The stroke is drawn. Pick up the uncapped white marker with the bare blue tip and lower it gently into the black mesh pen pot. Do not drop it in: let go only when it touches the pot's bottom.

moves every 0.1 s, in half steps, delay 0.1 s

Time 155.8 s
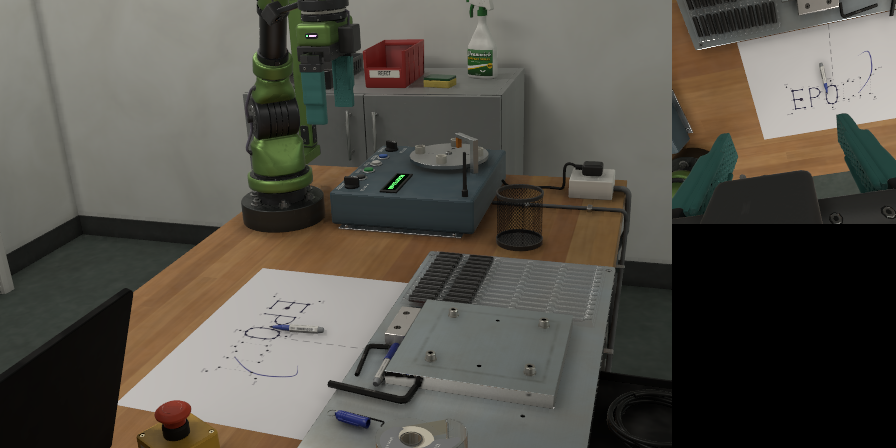C522 R491569530500600500463500407094e469519604

hold
R496506496500500502500
R491518487502498504488
R485540474503498510500
R474562461504498517484
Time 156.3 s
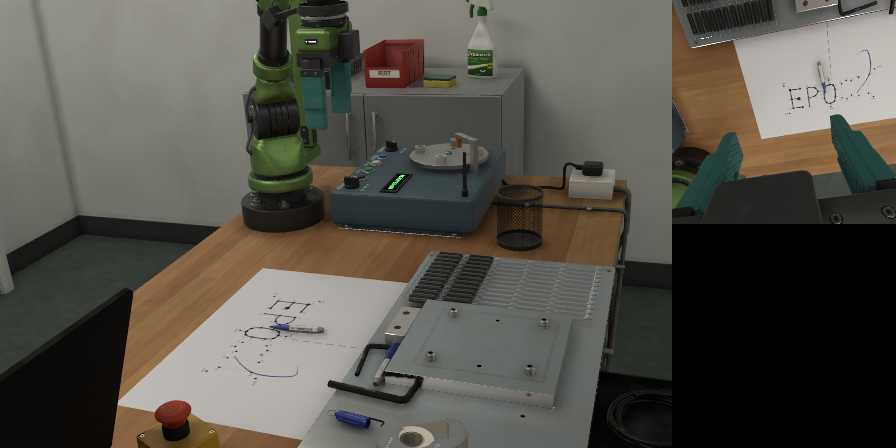C522 R489572528498600501464500407082e469520603

R470578457506496521500
R470584457506494523485
R476586461506494523500
R477588466508496523490
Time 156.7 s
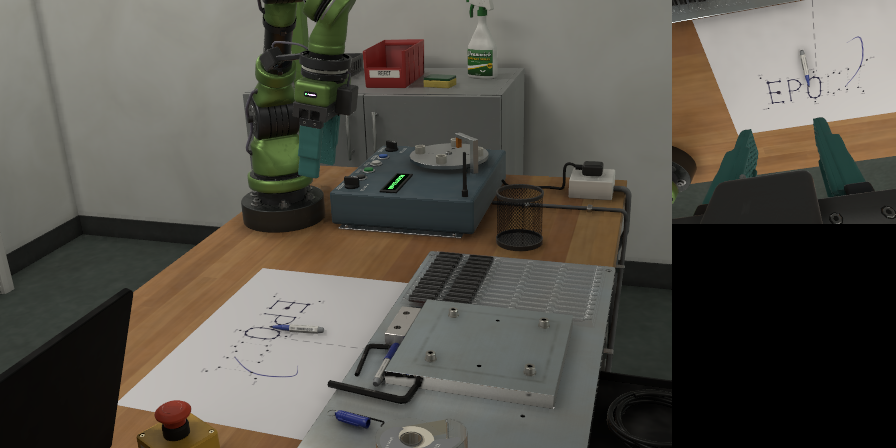C522 R483588519482598505467499406053e473526592

R477590470508496523500
R477590472508496523500
R480590476508496523500
R484592480506494521500
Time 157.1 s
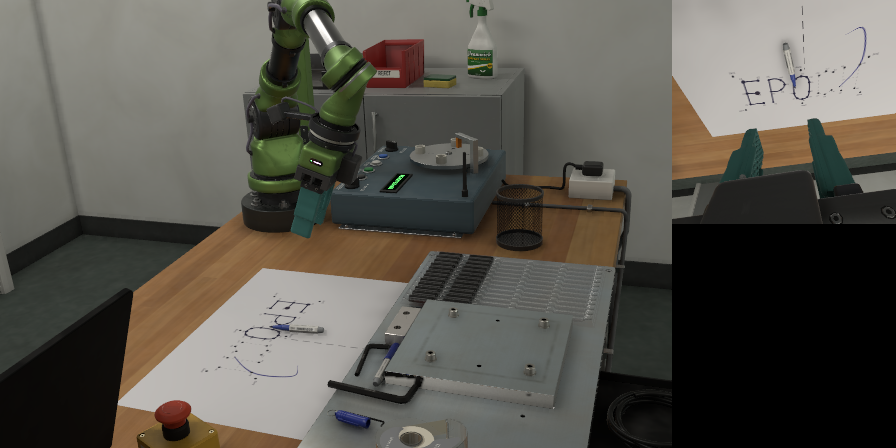C522 R478608512466593510470499405043e478535581

R487588485506496519500
R489580489506496517500
R493560493505498513500
R496540496501498508500
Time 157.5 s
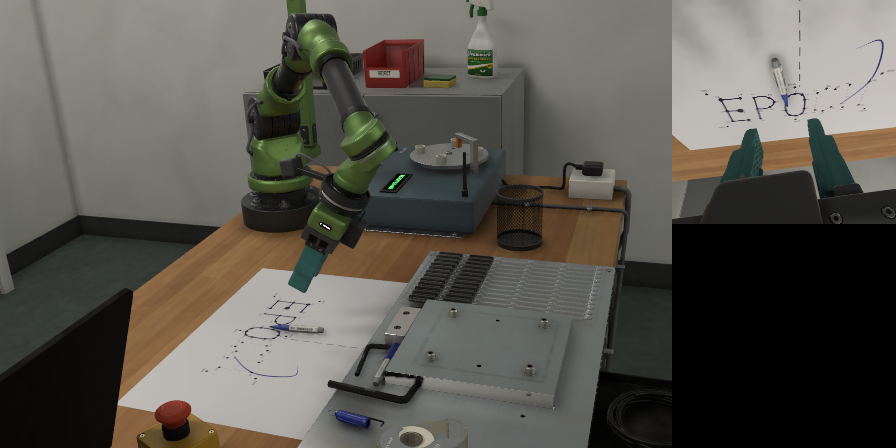C522 R476626509453587513473500404043e483547573

R498520498
R500508500500500502500
hold
hold
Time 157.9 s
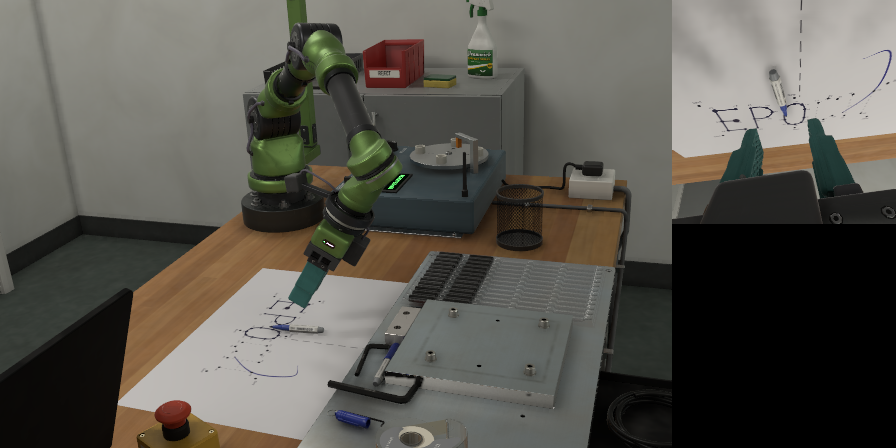C522 R476630509450586514473500404043e485551571

R500500500
R500508500
R500518500502498504489
R498532502503498512500
R498540502504498517484
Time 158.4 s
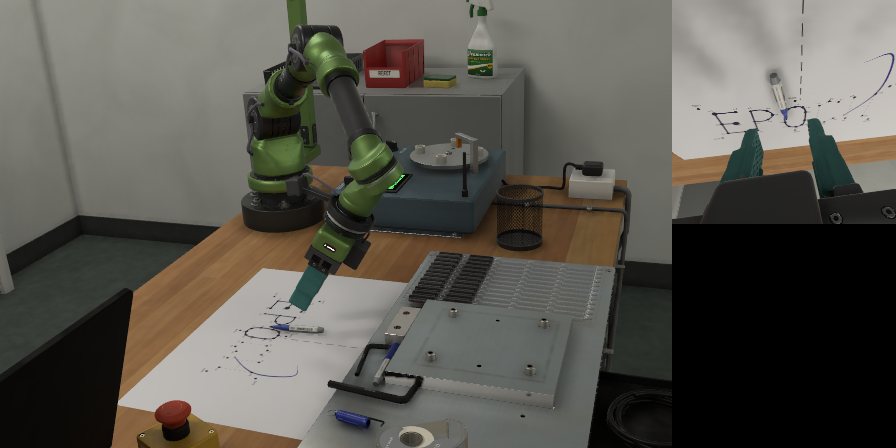C522 R476631509449585514474500403043e486552570

R498542502505498515500
R500536500503500510500
R500526500
R500518500
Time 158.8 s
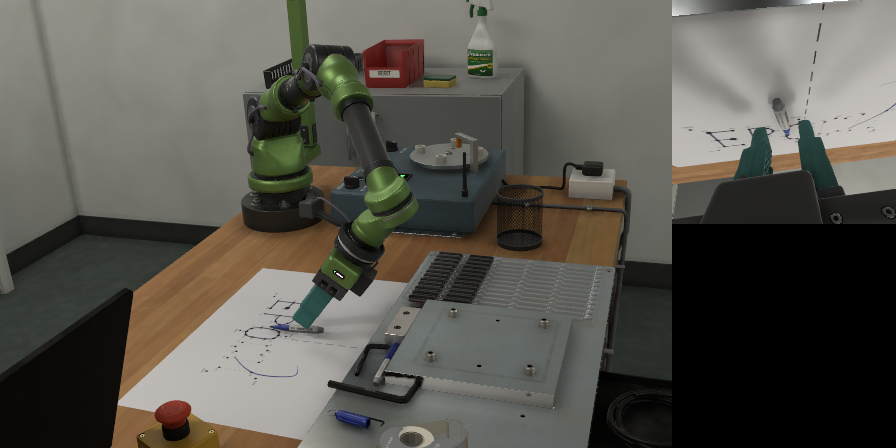C522 R475640509441579516475500403027e490560567

R500510500
R500506500
hold
hold
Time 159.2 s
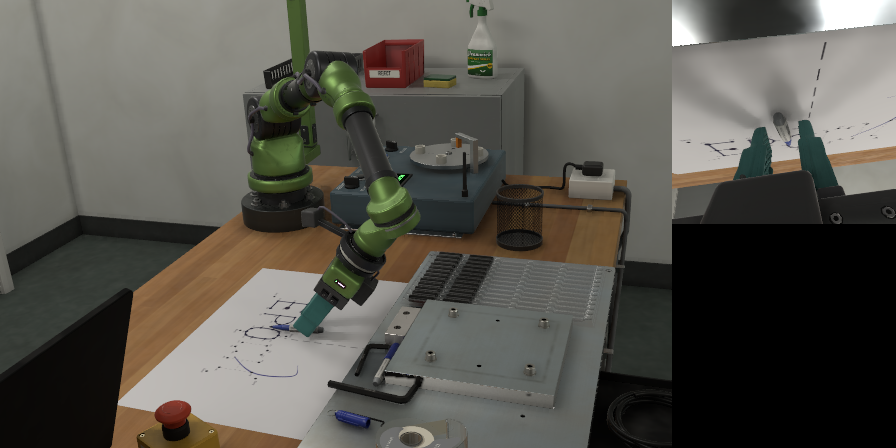C522 R475642509440579516475500403027e490562567

R500500500500500500472
hold
hold
hold
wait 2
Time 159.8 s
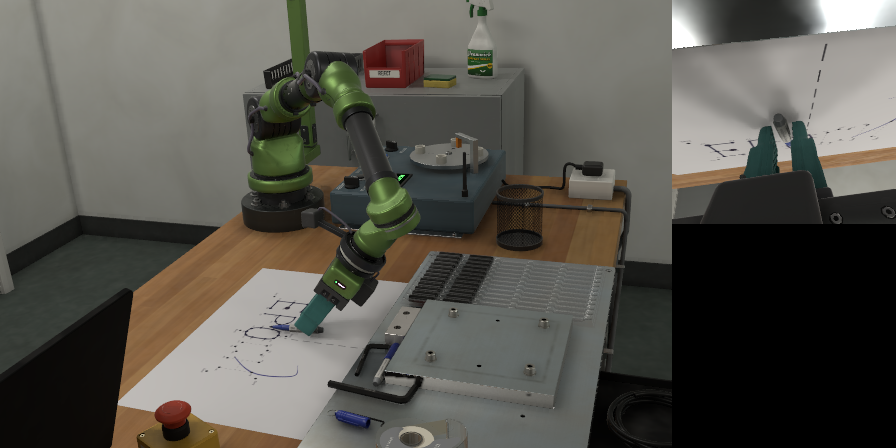C522 R475642509440579516475500403011e490562567

hold
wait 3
R502488500
R504476502
R515456512500496496500
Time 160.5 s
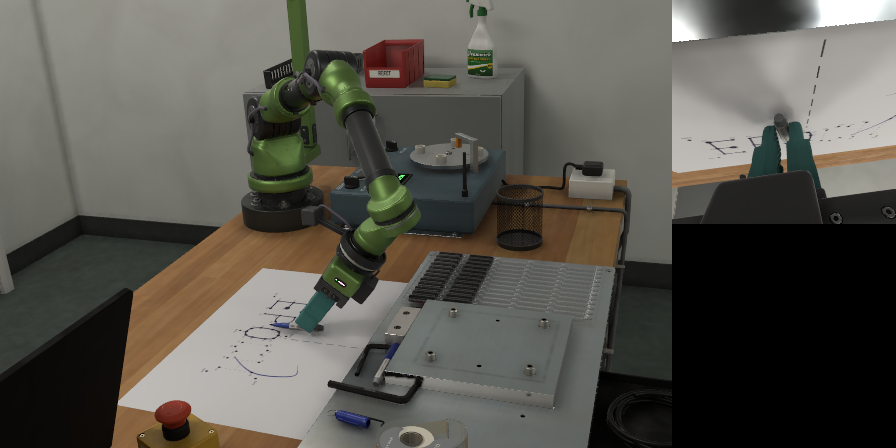C522 R475641509440579516474500403010e490561567

R528440521501494492500
R547432533503494490500
R560436542503492488500
R571444549503490486500
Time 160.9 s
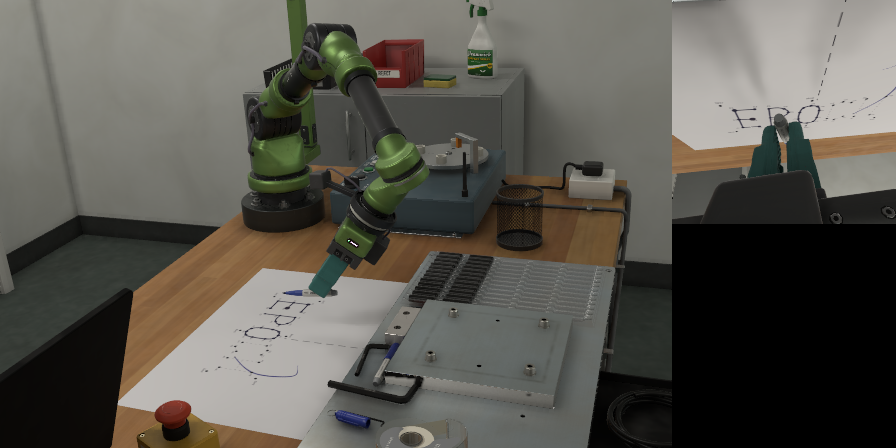C522 R483628515444582514479502402010e491552573

R577450554503492486500
R579456556503492488500
R583462559501490488500
R583466559501490486500
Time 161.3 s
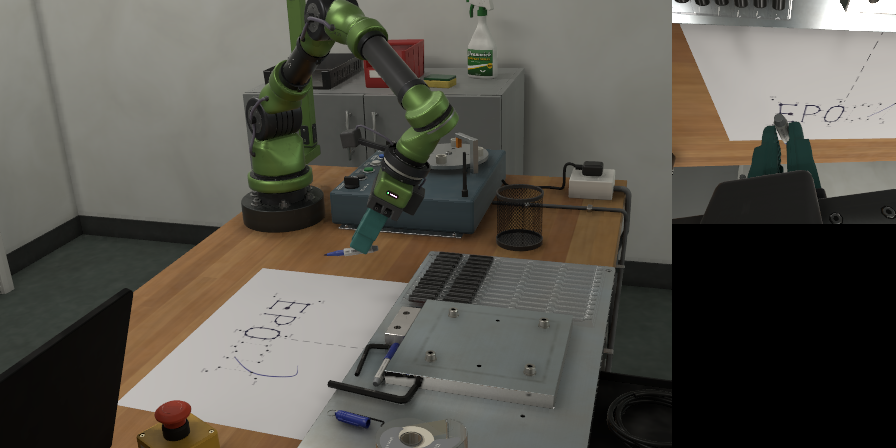C522 R499618526452587511486505401010e492541583

R583470559501490486500
R585472559501492486500e503478530
R586476561501490486500
R584478561501490486500
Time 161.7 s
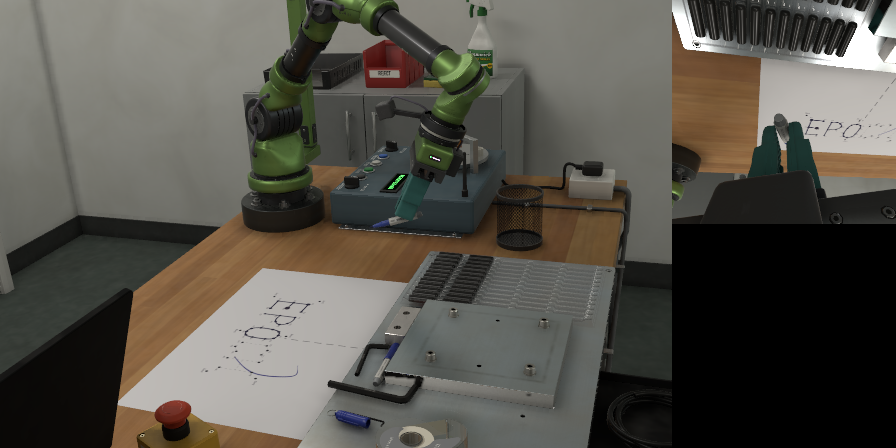C522 R517611539460591509494507400010e494535591

R584480561501490488500
R586482561499490488500
R586484561499488486500
R586486561499488486500
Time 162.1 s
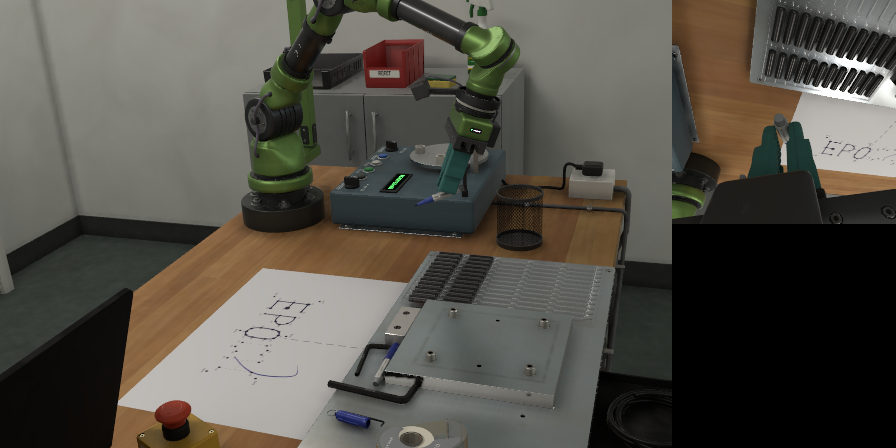C522 R536607553468595506503507400010e496532597

R586488563499488486500
R586490563499488486500
R586492563500488484500
R586494563500488484500
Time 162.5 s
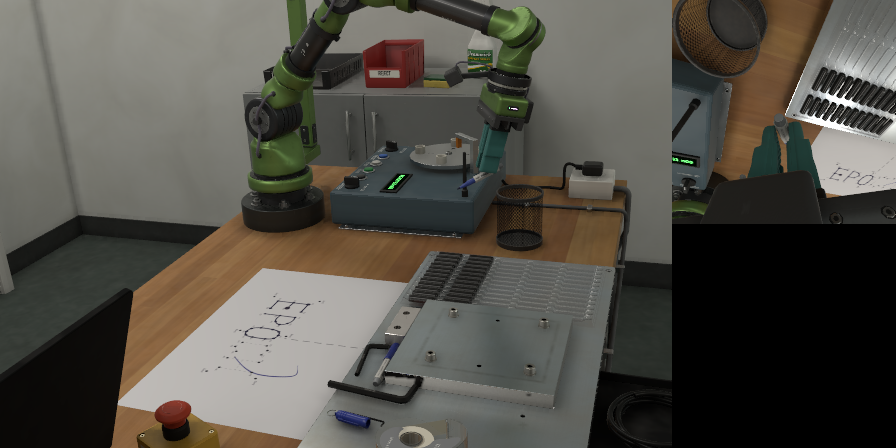C522 R554605566478597503512506401010e500532602

R582496563498486484500
R571502555497486486500
R556506544497488486500
R535508528497490490500
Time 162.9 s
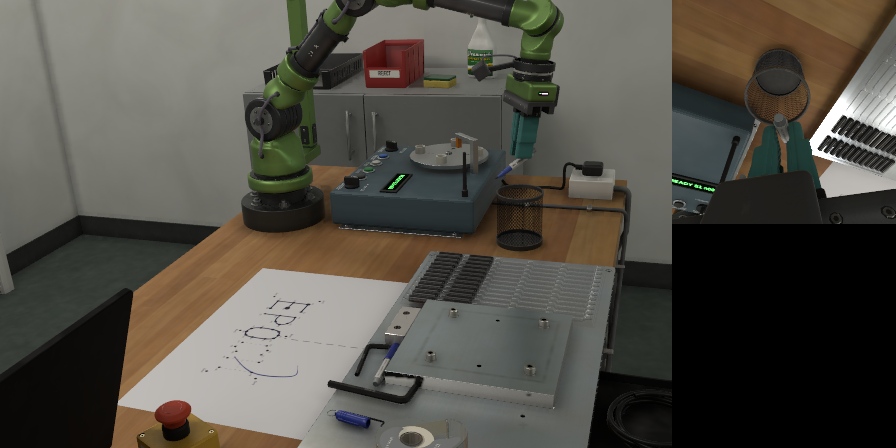C522 R570605578488599500523502403010e505534606

R517506516499494492500
R505504507
hold
hold
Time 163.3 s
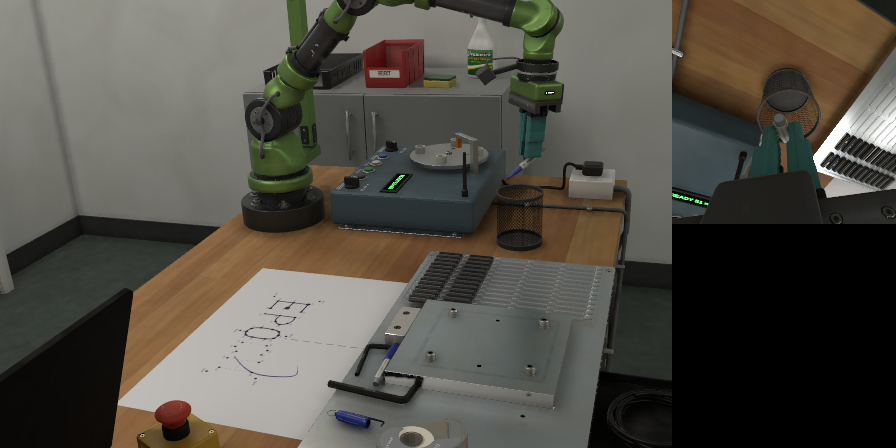C522 R574606582493600499526500403010e505534608

R498512500500500498500
R496524498501500494500
R492538495503500486500
R491548493506500479500
R486556495506500477500
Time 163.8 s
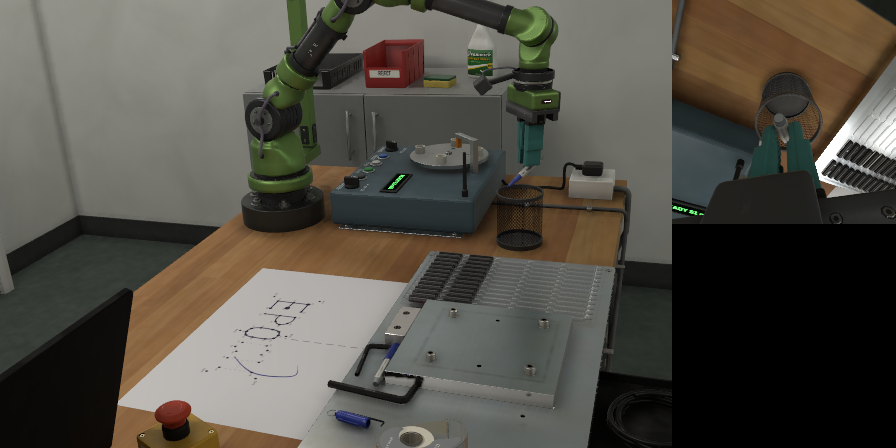C522 R573611581498600500526500404010e503532607

R484558494504500480500
R488556495
R494552497
R498542500
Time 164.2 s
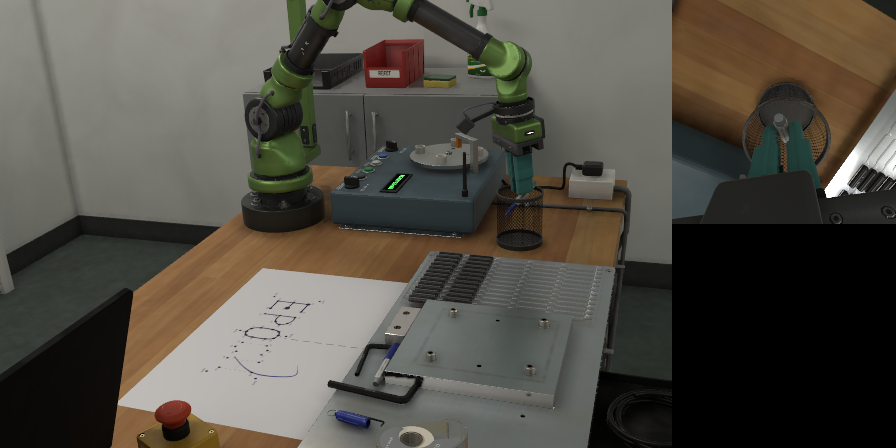C522 R570623580511599503526500404010e499531604

R498532500
R498524498
R500518498
R500514500
